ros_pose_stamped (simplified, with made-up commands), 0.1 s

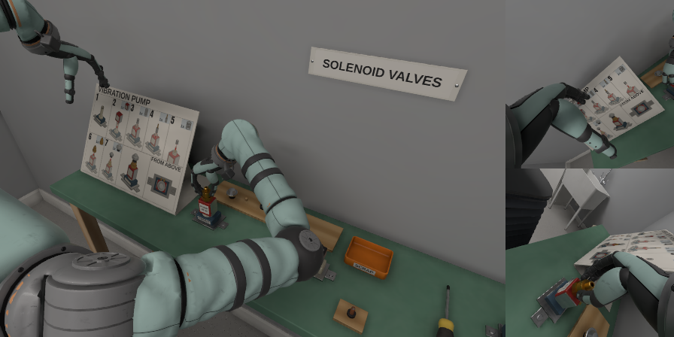R 466 -59 104, 0 -1 -100, -19 98 -1, 16, tips 12 24 104, 20 51 105, 6 55 106. L 359 153 370, 0 0 -100, -98 -19 0, 81, tips 13 10 103, 18 -89 104, 3 -90 105. Base. Camera -1 -476 617, 70 41 -58, 51 -86 1
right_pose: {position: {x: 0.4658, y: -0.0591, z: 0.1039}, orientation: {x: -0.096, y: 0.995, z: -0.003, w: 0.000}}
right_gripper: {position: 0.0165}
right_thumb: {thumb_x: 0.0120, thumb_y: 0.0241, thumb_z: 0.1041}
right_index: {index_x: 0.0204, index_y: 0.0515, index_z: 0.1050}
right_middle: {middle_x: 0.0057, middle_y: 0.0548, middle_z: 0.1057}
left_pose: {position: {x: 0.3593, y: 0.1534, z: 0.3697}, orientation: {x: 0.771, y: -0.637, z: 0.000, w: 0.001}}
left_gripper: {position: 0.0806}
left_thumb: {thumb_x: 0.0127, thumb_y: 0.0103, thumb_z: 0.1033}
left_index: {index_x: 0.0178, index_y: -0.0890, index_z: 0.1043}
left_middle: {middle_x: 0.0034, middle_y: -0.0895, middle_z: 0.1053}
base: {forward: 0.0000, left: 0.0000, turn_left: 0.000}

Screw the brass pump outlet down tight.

right_pose: {position: {x: 0.4664, y: -0.0595, z: 0.1035}, orientation: {x: 0.139, y: 0.990, z: -0.003, w: -0.001}}
right_gripper: {position: 0.0001}
right_thumb: {thumb_x: 0.0150, thumb_y: 0.0438, thumb_z: 0.0972}
right_index: {index_x: 0.0184, index_y: 0.0404, index_z: 0.1010}
right_middle: {middle_x: 0.0044, middle_y: 0.0414, middle_z: 0.1003}
left_pose: {position: {x: 0.3595, y: 0.1536, z: 0.3696}, orientation: {x: 0.771, y: -0.637, z: -0.001, w: 0.001}}
